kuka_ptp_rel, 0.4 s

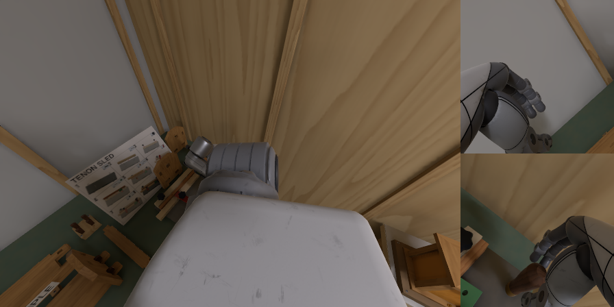R joints -14 16 29 114 -15 -102 74, 244 -646 929, -1 1 -100, -30 -96 0, 44, tips 14 20 134, 26 81 135, 7 80 135, -11 43 71. L joints 44 48 -40 118 38 -55 35, 693 118 1202, 33 -23 -91, -75 52 -41, 32, tips 15 -27 134, 25 -75 135, 7 -74 135, -11 -75 131. Torso joints 890. Base. Head -81 46. Camera 68 -80 1590, 11 -69 -72, -99 -16 0

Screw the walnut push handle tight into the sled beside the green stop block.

R: PTP_REL {A1 -16.84, A2 8.17, A3 -2.48, A4 6.14, A5 23.93, A6 27.91, A7 -26.73}
L: PTP_REL {A1 0.09, A2 -0.10, A3 -0.08, A4 -0.32, A5 0.10, A6 0.13, A7 -0.14}
